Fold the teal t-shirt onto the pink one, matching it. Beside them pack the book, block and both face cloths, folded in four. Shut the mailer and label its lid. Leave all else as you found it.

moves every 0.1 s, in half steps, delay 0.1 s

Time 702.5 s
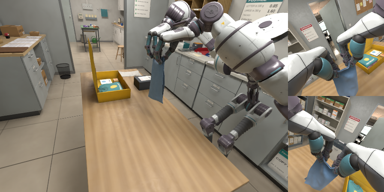C531 R518545428493596474420479443000t520550653i531564655m504563654e586497565 L525545412476596513596521519000t519450654i530435656m505435654e638555342

B500485500
B500482500
B500480500
B500478500
B501475500
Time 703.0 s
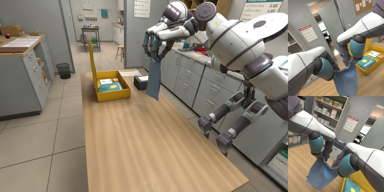C531 R515545436493596474420479443000t520550653i531564655m504563654e583497573 L522545420476596513596521519000t519450654i530435656m505435654e635555350

B501472500
B500470501
B500469501
B500467500
B500465500
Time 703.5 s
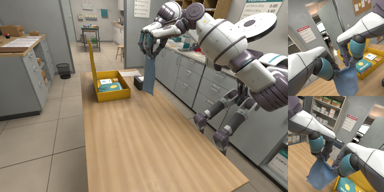C531 R509545450494596474420479443000t520550653i531564655m504563654e576497587 L516545434477596513596521519000t519450654i530435656m505435654e629555364

B500463500
B501462500
B501462500
B500461500
B500461500
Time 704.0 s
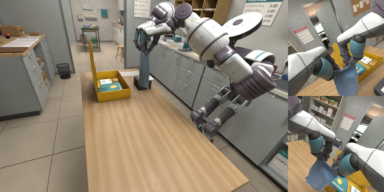C531 R502545466493596474420479443000t520550653i531564655m504563654e568497605 L509545450476596513596521519000t519450654i530435656m505435654e621555382

B500461501
B500461501
B500461500
B501461500
B501462500
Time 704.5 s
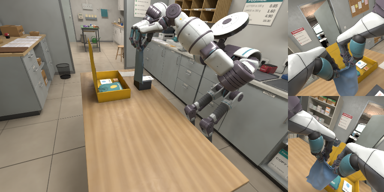C531 R493545486494596474420479443000t520550653i531564655m504563654e560497624 L500545469476596513596521519000t519450654i530435656m505435654e613555401

B500464500
B500465500
B500467500
B500469500
B500470500
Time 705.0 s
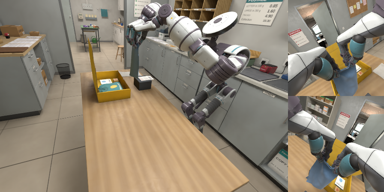C531 R485545504494596474420479443000t520550653i531564655m504563654e552497642 L492545488476596513596521519000t519450654i530435656m505435654e605555419

B501472501
B501475501
B500478500
B500480500
B500483500
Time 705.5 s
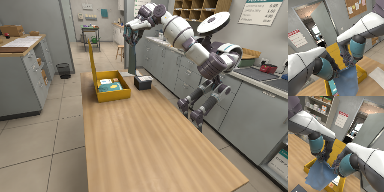C531 R479545518494596474420479443000t520550653i531564655m504563654e546497655 L486545501477596513596521519000t519450654i530435656m505435654e599555432

B500486500
B500489500
B500492500
B500495500
hold
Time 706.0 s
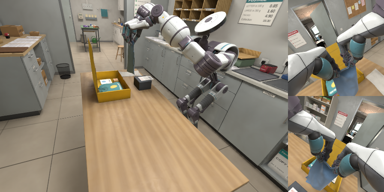C531 R476545525494596474420479443000t520550653i531564655m504563654e543497662 L483545509477596513596521519000t519450654i530435656m505435654e596555439

hold
hold
R500500500500500500500 L500500500
hold
hold
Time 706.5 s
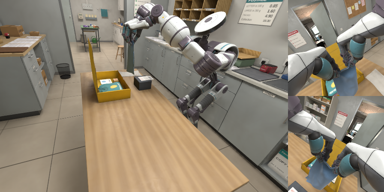C531 R476545525494596474421479443000t520550653i531564655m504563654e543497662 L483545509476596513596521519000t519450654i530435656m505435654e596555439

hold
hold
hold
L500500498
hold
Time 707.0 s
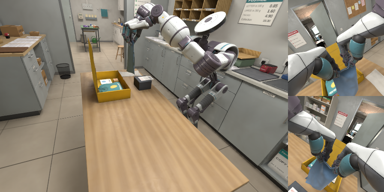C531 R476545525494596474421479443000t520550653i531564655m504563654e543497663 L483545509476596513596521519000t519450654i530435656m505435654e596555439

hold
R500500500
hold
hold
hold
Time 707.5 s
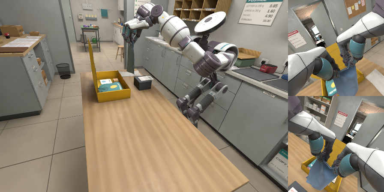C531 R476545525494596474420479443000t520550653i531564655m504563654e543497662 L483545509476596513596521519000t519450654i530435656m505435654e596555439

hold
hold
hold
R470500498 L472500496
R442502497 L442500495
R428508496 L428506494
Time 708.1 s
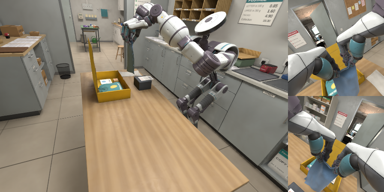C531 R472544525493596474421479443000t520550653i531564655m504563654e542497662 L479545509476596513596521519000t519450654i530435656m505435654e595555440

R430508496 L432508494
R440506497 L442506495e472494528
R448504497500502502500 L450504493e481492523
R452504499 L454506495500500502500
R454508499 L456508495
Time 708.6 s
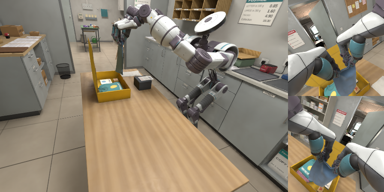C531 R457546524494596474420480443000t520550653i531564655m504563654e536502655 L464547508477596513596520519000t519450654i530435656m505435654e587553449

R460514500 L460514496
R464514500 L466512496
R472514500 L474514497500500500500
R478518501500502500500 L480518497
R480526501502502498500 L482526497500500498500
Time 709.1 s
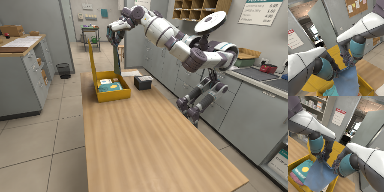C531 R446550524494596474420480444000t520550653i531564655m504563654e532506650 L453550508477596513596520519000t519450654i530435656m505435654e582554455

R480532501502500498500 L482532499
R482538501 L482538499500500498500
R484538503502500498500 L484540497
R488536501e488524495 L488536497500500498500
R490532499e486532499 L492532496e500510498
